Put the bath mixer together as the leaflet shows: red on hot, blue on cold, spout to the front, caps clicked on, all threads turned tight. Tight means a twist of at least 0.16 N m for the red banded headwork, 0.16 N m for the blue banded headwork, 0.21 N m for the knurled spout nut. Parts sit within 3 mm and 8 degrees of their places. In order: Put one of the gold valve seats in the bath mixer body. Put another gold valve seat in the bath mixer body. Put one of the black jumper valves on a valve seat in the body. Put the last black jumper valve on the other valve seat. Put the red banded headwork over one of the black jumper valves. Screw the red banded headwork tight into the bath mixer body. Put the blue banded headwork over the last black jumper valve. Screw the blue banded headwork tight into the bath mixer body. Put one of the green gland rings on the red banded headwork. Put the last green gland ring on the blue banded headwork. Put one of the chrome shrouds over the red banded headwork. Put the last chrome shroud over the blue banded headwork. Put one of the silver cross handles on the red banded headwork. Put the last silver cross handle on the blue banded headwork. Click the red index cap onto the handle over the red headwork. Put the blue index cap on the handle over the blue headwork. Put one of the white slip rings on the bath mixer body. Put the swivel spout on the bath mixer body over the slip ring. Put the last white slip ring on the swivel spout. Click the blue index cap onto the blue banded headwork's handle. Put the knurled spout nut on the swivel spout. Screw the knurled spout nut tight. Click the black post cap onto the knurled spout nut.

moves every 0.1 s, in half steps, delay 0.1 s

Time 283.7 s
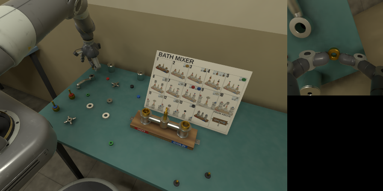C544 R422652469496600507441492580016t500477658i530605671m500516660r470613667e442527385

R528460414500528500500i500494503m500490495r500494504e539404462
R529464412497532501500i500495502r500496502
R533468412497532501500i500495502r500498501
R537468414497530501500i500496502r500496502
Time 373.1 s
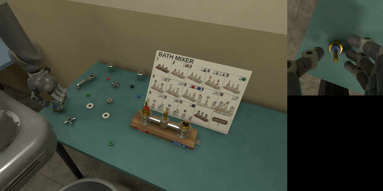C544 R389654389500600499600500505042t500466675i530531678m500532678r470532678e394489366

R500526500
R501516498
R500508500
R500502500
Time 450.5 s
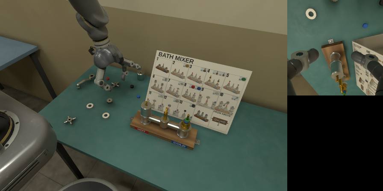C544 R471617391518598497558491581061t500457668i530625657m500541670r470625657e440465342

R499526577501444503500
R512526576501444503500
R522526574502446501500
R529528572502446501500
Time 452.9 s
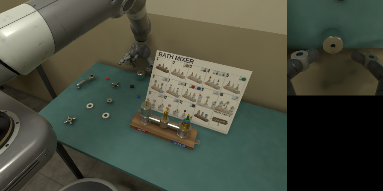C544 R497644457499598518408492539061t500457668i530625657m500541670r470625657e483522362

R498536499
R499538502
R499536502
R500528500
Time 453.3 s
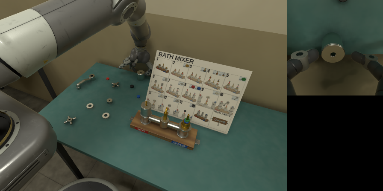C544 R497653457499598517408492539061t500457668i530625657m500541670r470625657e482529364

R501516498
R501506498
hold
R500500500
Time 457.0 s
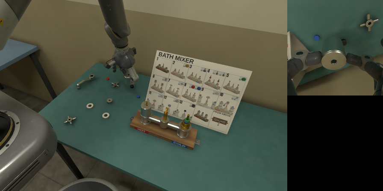C544 R480631415509598516446491584041t500465658i530595676m500529660r470595676e466482348

R490468412497544501500
R497468412498544499500
R503468413498544499500
R510468416497546501500
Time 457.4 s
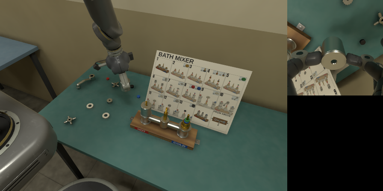C544 R479624395514598512478491597041t500465658i530595676m500529660r470595677e455470340

R519468417497548501500
R526468420497548501500
R531468422497548501500
R541468426498548499500
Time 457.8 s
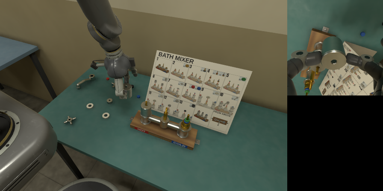C544 R485616377517598506516491598041t500465658i530595676m500529660r470595677e450462330

R549470431498546499500
R559472435497546501500
R565474440497546501500
R571476447498546499500e519496475
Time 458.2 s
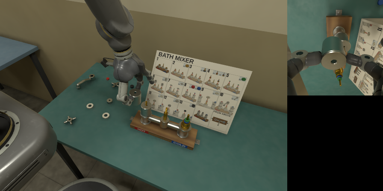C544 R497610362517599499550492586041t500465658i530595676m500529660r470595677e450459322

R577478454500544500500e523500481
R584480458500540500500e525506491
R590484465498538499500e531512498
R594488471498538499500
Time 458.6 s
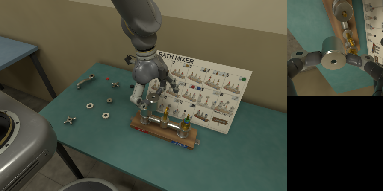C544 R516606352516599494575492566041t500465658i530595676m500529660r470595677e456460319

R596492476500536500500
R596496481501532498500
R597502485499530497500
R585508493498524499500
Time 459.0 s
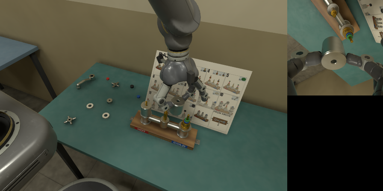C544 R535605348514599490588492546041t500465658i530595676m500529660r470595677e464465320

R570512498501518498500
R546514499501510498500
R522512498501504498500
R508508501501502498500
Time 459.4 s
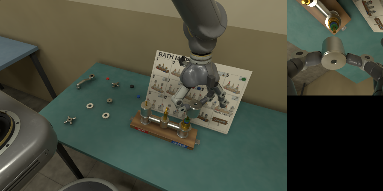C544 R548608347512599488594493535041t500465658i530595676m500529660r470595677e474473324

hold
hold
hold
R499506502
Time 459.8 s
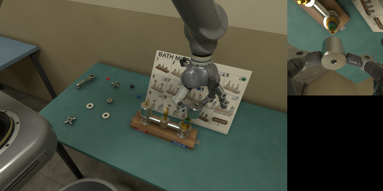C544 R549608347512599488594492534041t500465658i530595676m500529660r470595677e475473324

R498514506
R494524515
R493532523
R494534521
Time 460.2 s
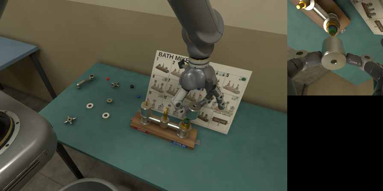C544 R548613349512599488594492534041t500465658i530595676m500529660r470595677e476475326

R495536513
R498538506501500498500
R497542501
R498536499
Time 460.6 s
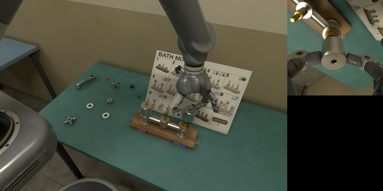C544 R547623352513598488594492534041t500465658i530595676m500529660r470595677e480480331

R500530500
R500522500
R498520499
R500524500
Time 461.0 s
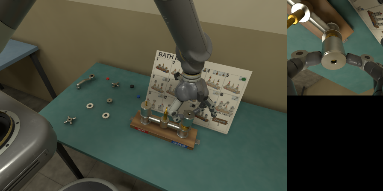C544 R547628352513598488594492534041t500465658i530595676m500529660r470595677e482483332

R500528500
R500524500
R499516502
R497508501
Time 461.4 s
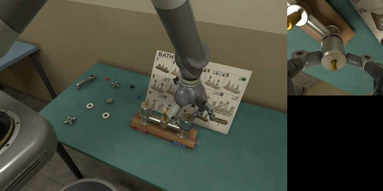C544 R547633352513598488594492534041t500465658i530595676m500529660r470595677e484486334

R500502500
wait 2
Rt500505498m500492498
Rt500502499m500497499
Rt500499501m500501500
Rt500498504m500502500
Rt500498505m500503500
Rt500496508m500504500
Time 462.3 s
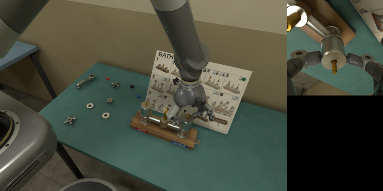C544 R547634352513598488594492534045t500463660i530595676m500531661r470595677e484487334

Rt500492509i500514493m500509506r500515492
Rt500497505i500520489m500507506r500517491
Rt500498500i500522486r500517490
Rt500500498i500516489r500513490
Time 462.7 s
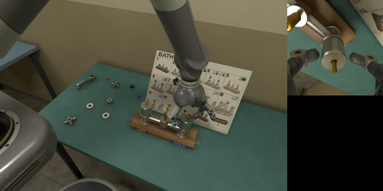C544 R547634352513598488594492534059t500457668i530609669m500539666r470609670e484487334

Rt500500498i500511491r500510492
Rt500502497i500507494r500511491
hold
Ri500505496r500505496
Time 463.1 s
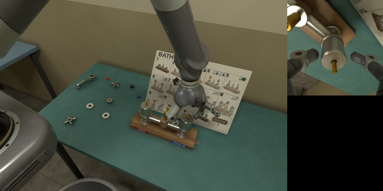C544 R547634352513598488594492534058t500458666i530620661m500540667r470621660e484487334

hold
R500498500
R500488500i500501498
R498476499
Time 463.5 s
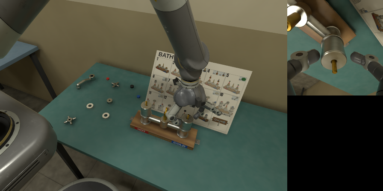C544 R547634352513598488594492534057t500459665i530625657m500540667r470625657e484486334

R496460499
R492448499t500502498m500495494
R473448498500504500500t500505494i500501500
R450456497502508501500m500495495
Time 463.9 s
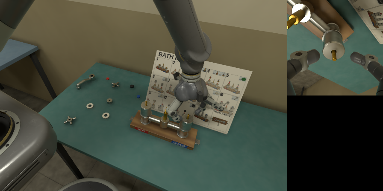C544 R546624352513598489594491534053t500460663i530624657m500537664r470625657e478479331

R426466502501510503500m500496498
R406478507501512503500t500501498m500496499
R397488514504514501500t500501499e447464498
R395496520504514501500t500502501m500497500e451470499
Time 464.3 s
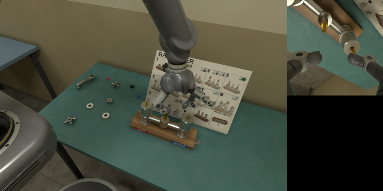C544 R527618353512599490596491526044t500464657i530625657m500532660r470625657e466470330

R396502523503514503500t500503501
R396506527503514503500
R397508530503514503500t500502500
R397508530504514501500t500502500
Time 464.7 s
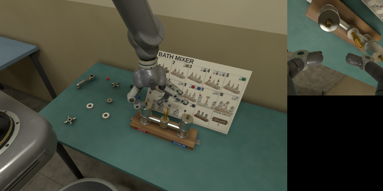C544 R507618358510599491598491516039t500467658i530625657m500530660r470625657e457466332

R397512530504512501500
R397514530504512501500
R398516528504512501500
R398516528504512501500
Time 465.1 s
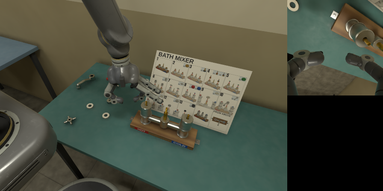C544 R481621366509599493600491504038t500468658i530625657m500529660r470625657e443464338

R397518525504512501500
R398520523504512501500
R397522521504512501500
R397524519504512501500
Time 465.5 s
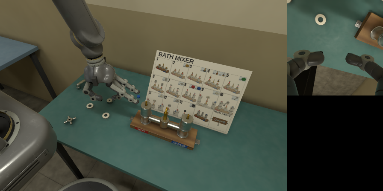C544 R458625371509600495599491494038t500468658i530625657m500529660r470625657e431465344

R397528514504512501500
R397532510504510501500
R399536504504510501500
R405542496504510501500
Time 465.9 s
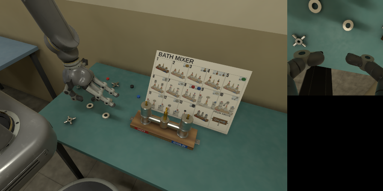C544 R435632374508600496598491485038t500468658i530625657m500529660r470625657e416469351

R411554490504508501500
R422564486502508501500
R443566486502506501500
R466562488
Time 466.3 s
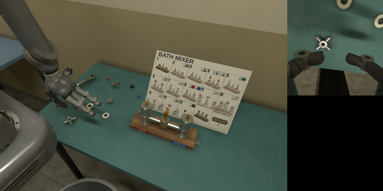C544 R416645372508600497597491478038t500468658i530625657m500529660r470625657e403480361

R486548492502500501500
R495532496
R498514499
hold
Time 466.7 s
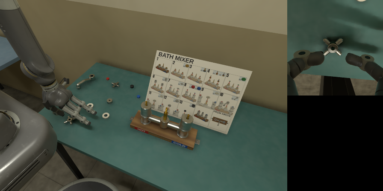C544 R413654371508600498597492477038t500468658i530625657m500529660r470625657e401486367

hold
R501500498
R501502498
R500508500
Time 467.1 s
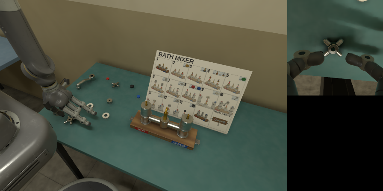C544 R413654371508600498597492477038t500468658i530625657m500529660r470625657e402487367

R500518500
R502530501500498500500
R503536499
R500530500
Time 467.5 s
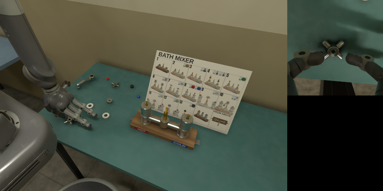C544 R413659371508600498597492478038t500468658i530625657m500529660r470625657e402493372

R500520500
hold
R500502500
hold
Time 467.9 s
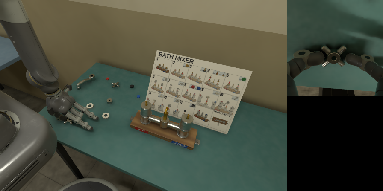C544 R413663371508600498597492478038t500468658i530625657m500529660r470625657e402496373

Rt500505500m500495500
hold
Rm500495500
Rt500503500m500495500
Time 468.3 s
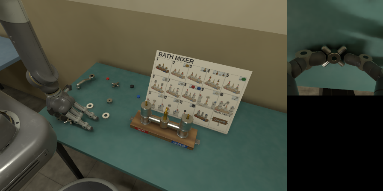C544 R413663371508600498597492478029t500472658i530625657m500525660r470625657e402496373

Rt500503500m500495500
Rm500495500
Rt500504500m500495500
Rm500495500
